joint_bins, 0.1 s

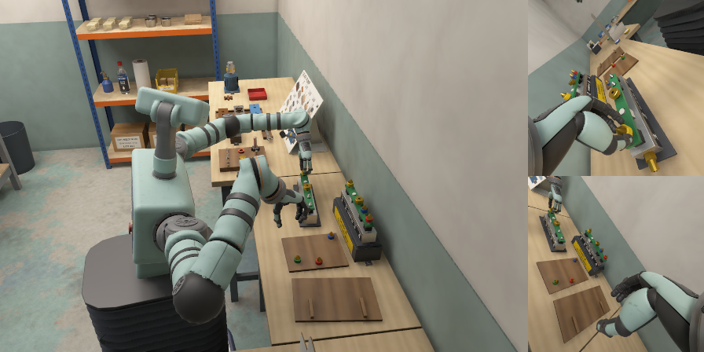R joints 94 114 -38 136 140 -95 74, 349 -272 335, 0 0 -100, 98 17 0, 42, tips 13 12 105, 18 66 105, 3 67 105. L joints 79 58 -58 57 150 -99 -47, 604 274 103, 0 0 -100, 0 100 0, 18, tips 17 -24 104, 20 -56 106, 3 -52 105. Torso joints 196. Base. Camera 76 -1029 1002, 22 80 -55, 96 -27 -1

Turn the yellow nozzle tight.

128 128 128 128 128 128 128 134 128 128 128 128 128 128 128 128 128 133 125 128 131 128 127 135 95 126 133 128 127 125 128 128 121 128 128 128 128 128
